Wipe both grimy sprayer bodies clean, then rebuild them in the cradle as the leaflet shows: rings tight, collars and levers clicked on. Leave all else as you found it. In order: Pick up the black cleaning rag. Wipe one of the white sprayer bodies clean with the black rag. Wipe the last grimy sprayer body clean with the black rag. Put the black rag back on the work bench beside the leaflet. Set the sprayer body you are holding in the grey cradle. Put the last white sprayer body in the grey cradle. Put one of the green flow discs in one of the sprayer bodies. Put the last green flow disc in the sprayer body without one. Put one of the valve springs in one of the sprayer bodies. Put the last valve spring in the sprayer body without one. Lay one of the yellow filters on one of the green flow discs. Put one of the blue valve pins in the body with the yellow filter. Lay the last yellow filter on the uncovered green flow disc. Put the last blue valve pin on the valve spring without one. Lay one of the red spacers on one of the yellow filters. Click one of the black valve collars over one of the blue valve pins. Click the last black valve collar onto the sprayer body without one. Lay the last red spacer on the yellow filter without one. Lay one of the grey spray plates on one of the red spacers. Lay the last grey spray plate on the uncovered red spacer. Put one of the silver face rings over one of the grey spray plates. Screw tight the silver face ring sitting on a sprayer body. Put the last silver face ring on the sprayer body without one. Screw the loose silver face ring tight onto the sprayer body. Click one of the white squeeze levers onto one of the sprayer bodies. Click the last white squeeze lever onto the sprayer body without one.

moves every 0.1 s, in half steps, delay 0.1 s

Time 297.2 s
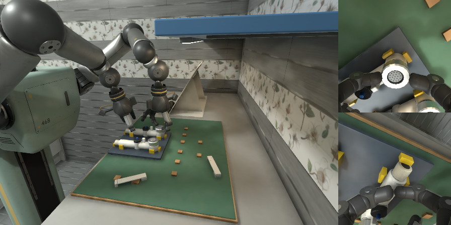C521 R460586421526596509467500595000t500489628i523598633m500507628r477596635e436491345 L489581415498600503556503417032t500527629i523402632m500477630r477402633e458490478

L497500501502594501500t500496499i500506504m500504499r500506505
L499500502502610501500t500495499i500507505m500505498r500506504
L499500502500614500500i500507504m500506498r500506504e483476489
L499500502500614500500t500494498i500507504m500508497
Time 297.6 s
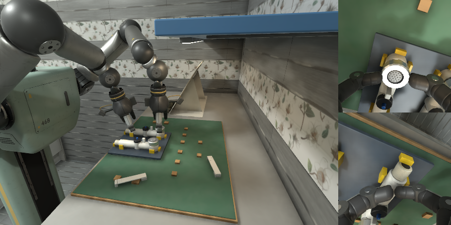C521 R460586421526596509467500595000t500489628i523598633m500507628r477596635e437491345 L490581415501600503481503402032t500527629i523409638m500477630r477409639e454485476

L500500500500616500500i500507504r500506504
L500500500500614500500i500506503r500507504
L500500500501606498500i500506503
L499500502501566498500i500505503
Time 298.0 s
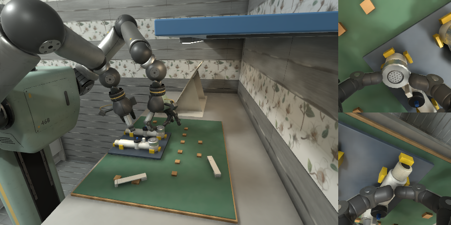C521 R460586421526596509467500595000t500489628i523598633m500507628r477596635e437490345 L490581414503600501414503450032t500527629i523417642m500477630r477416642e451481475

L499500502500524500500i500504502r500504502
Li500504502
hold
Lt500495499i500501501m500506498
L499500502501492498500t500498499i500499500m500502499r500499500
